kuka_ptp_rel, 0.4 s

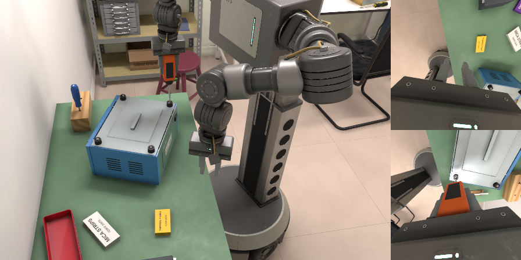R joints 116 13 -103 136 -67 13 141, 350 -101 316, 0 0 -100, 95 -31 0, 42. L joints 118 47 -126 115 -69 11 21, 469 351 274, 0 0 -100, 73 -69 0, 30. Torso joints 837. Base. Camera 879 906 1040, -40 -63 -67, -85 53 2

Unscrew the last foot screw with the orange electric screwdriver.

R: PTP_REL {A1 -0.01, A2 0.01, A3 -0.01, A4 -0.05, A5 -0.01, A6 0.01, A7 -0.05}
R: GRIP(31.9)
L: PTP_REL {A1 -0.02, A2 -0.02, A3 -0.01, A4 -0.05, A5 0.01, A6 0.02, A7 -0.03}
